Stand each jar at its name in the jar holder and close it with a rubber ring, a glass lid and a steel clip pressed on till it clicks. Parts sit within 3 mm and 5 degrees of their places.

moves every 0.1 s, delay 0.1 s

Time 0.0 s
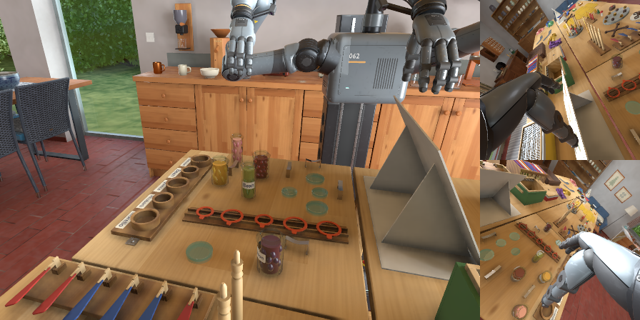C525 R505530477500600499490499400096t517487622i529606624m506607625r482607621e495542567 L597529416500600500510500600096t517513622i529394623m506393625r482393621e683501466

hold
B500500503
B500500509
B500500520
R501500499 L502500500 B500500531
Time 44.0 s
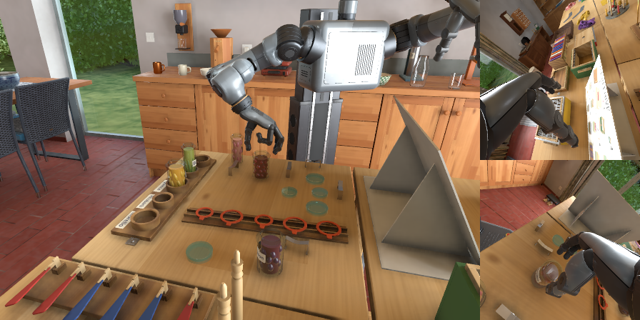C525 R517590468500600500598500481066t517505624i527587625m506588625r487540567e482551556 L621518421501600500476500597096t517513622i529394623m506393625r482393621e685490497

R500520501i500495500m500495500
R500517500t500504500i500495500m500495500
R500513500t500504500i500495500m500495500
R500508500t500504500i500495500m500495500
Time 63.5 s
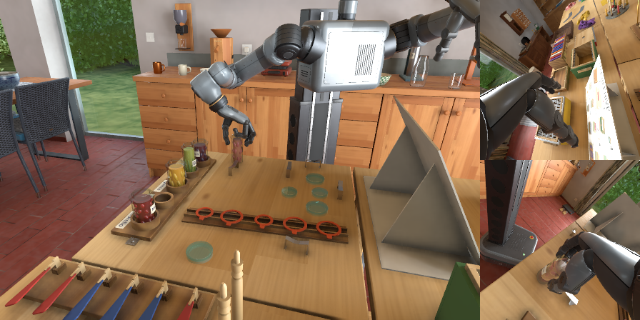C525 R498594497500600500600500498047t517513624i526577625m506577625r487540567e494553578 L621518421501600500476500597096t517513622i529394623m506393625r482393621e685490497

Rt500504500i500495500m500494500
Rt500504500i500495500m500494500
Rt500505500i500495500m500494500
Rt500500499i500495500m500494500
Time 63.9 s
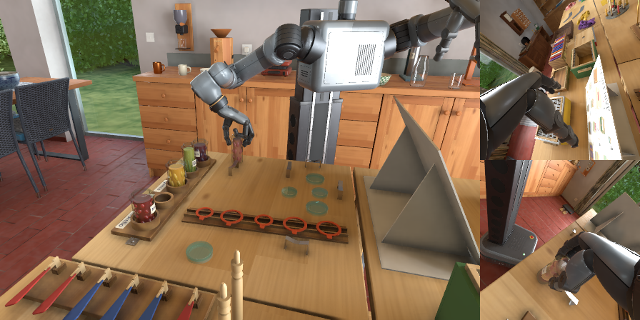C525 R498595497500600500600500498037t517517624i526571625m506569625r487540567e494553578 L621518421501600500476500597096t517513622i529394623m506393625r482393621e685490497

Rt500501500i500499500m500498499
Rt501510499i500497499m500496498r500500499
Rt501519497i500495498m500494497r500500497
Rt502522496i499492498m500491497
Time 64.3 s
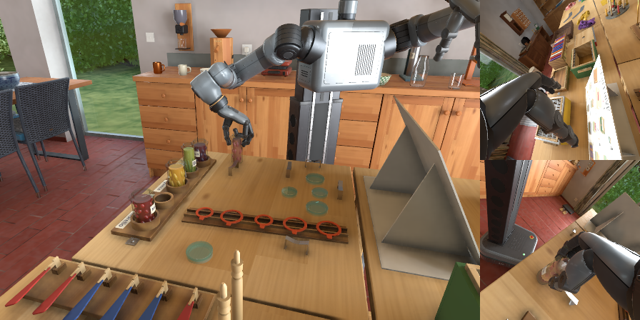C525 R498595497500600500600500498034t517518624i526569625m506567625r487540566e494553578 L621518421501600500476500597096t517513622i529394623m506393625r482393621e685490497

Rt501520496r500500497
Rt501521496i499490498m500489496r500500497
Rr500500497
R500498500r500500497
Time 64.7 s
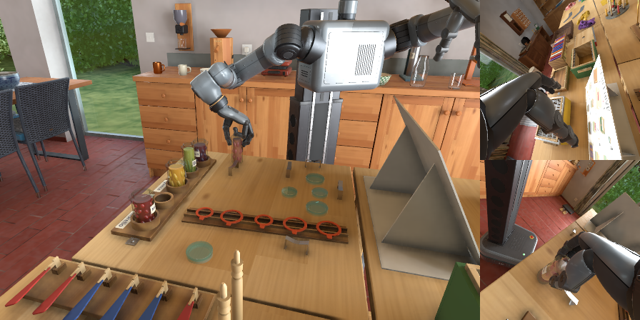C525 R498595497500600500600500498032t516519624i526569625m506568625r487540562e494553578 L621518421501600500476500597096t517513622i529394623m506393625r482393621e685490497

R500494500
R500487500r500501497
R499476499e494492498
R498465498e490490495
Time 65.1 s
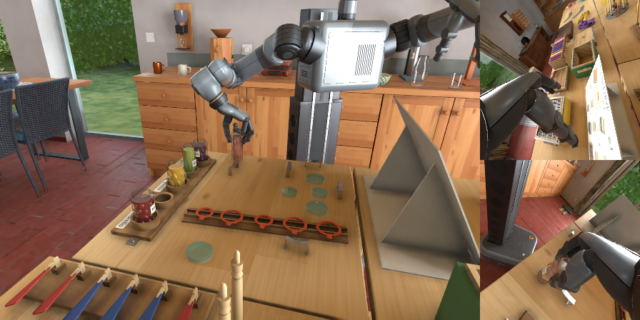C525 R498591497500600500600500498032t516519624i526569625m506568625r487541558e494552578 L621518421501600500476500597096t517513622i529394623m506393625r482393621e685490497

R495456494t502520495r500501499e487491490
R492453488500502500500e484491483
R487456480500506500500e481489477
R483461473501509499500e480489474
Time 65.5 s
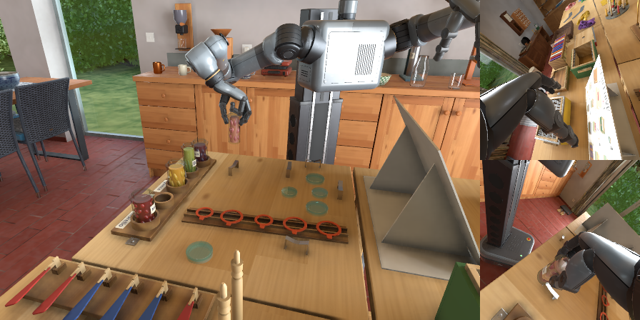C525 R496572493499600500600501496032t516519623i526569625m506568625r487542557e488548574 L621518421501600500476500597096t517513622i529394623m506393625r482393621e685490497

R478469467500511499500e481487470
R475477462500512500500
R473486459500513501500
R472493457500514501500
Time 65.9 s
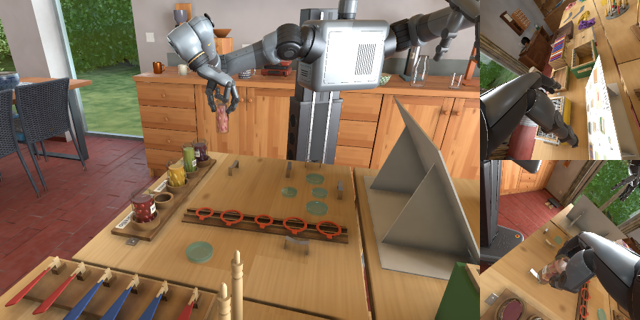C525 R486559478500600500598500479032t516519623i526569625m506568625r487542557e480543561 L621518421501600500476500597096t517513622i529394623m506393625r482393621e685490497

R471498456499515500500
R471500456499515501500e491487471
R471501457499515501500e492484471
R471501457499515501500
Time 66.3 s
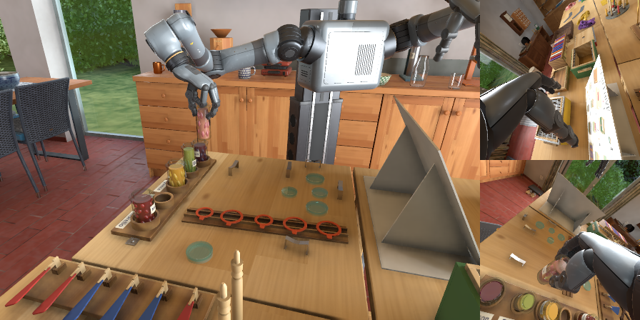C525 R473558459501600501591500459032t516519623i526569625m506568625r487542557e475537547 L621518421501600500476500597096t517513622i529394623m506393625r482393621e685490497

R471502456499515501500
R472504456499514501500
R472509457500513501500
R473515459500512501500
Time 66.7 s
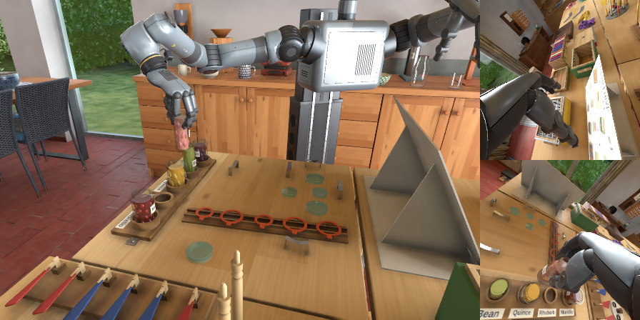C525 R461559440501600500580499440032t516519623i526569625m506568625r487542557e473530533 L621518421501600500476500597096t517513622i529394623m506393625r482393621e685490497

R475525464499511502500
R479534471499510502500
R486539481499506501500e507509481
R493540488e507513486
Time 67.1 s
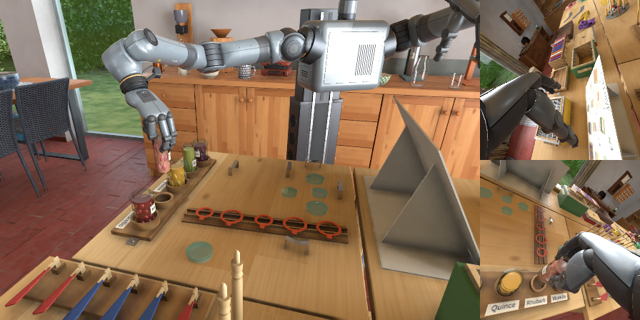C525 R451571426501600500570500429032t516519623i526569625m506568625r487542557e475528518 L621518421501600500475500597096t517513622i529394623m506393625r482393621e685490497

R497532495e505513492
R500521498e503509497
R501510500
Rt503520495r500501499
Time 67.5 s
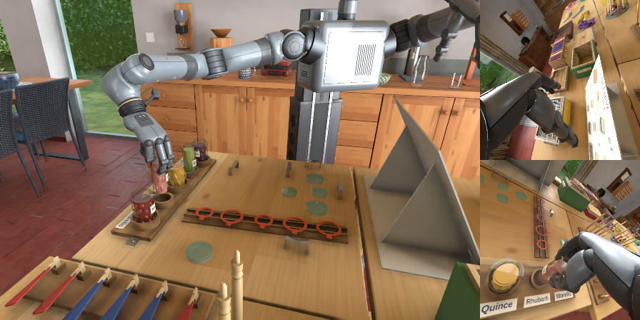C525 R449583424501600500570500428032t516519623i526569625m506568625r487542557e477532513 L620518421501600500476500597096t517513622i529394623m506393625r482393621e685490497

R500499501
hold
R500500500
R501504500
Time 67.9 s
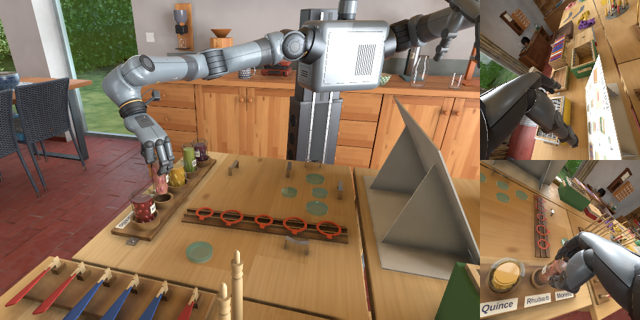C525 R449583424500600500570500428032t517519623i526569625m506568625r486543556e477533513 L621518421501600500476500597096t517513622i529394623m506393625r482393621e685490497

R501510501
R501514501
R500516501
R500513500
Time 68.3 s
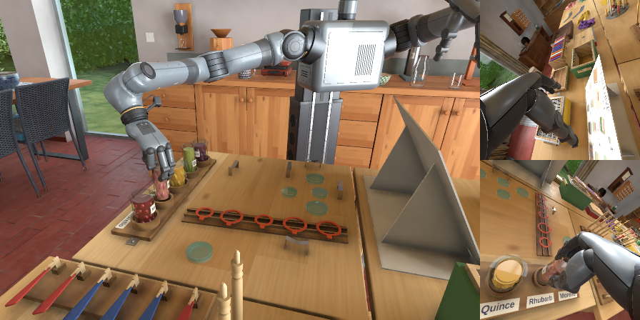C525 R449588424500600500570500428032t517519623i526569625m506568625r486543556e478535513 L621518421501600500476500597096t517513622i529394623m506393625r482393621e685490497

R500509500
hold
R501500501
hold
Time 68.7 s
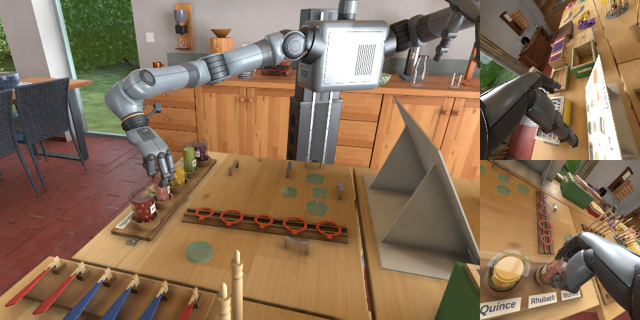C525 R449591424500600500570500428032t517519623i526569625m506567625r486543556e478537512 L621518421501600500476500597096t517513622i529394623m506393625r482393621e685490497

hold
Rt501515497i499492498m500492497
R500500500t500505499i500497499m500497499
Rt500499500i500501500m500501500
